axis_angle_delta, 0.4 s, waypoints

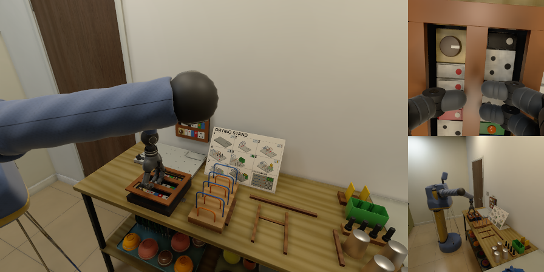R 597 -248 79, -1 0 -100, 95 31 -1, 15, tips 0 -23 160, 15 15 160, -15 15 161. Base. Camera 167 -915 738, 69 57 -45, 65 -76 2

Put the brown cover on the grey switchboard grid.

position: 0.1 0.1 -2.0; rotation: -0.75 0.66 0.04 0.2; gripper: 0.1; thumb: 0.0 1.3 -0.6; index: 0.0 -0.9 -0.5; middle: 0.0 -1.5 -1.0
base: 0.0 0.0 0.0
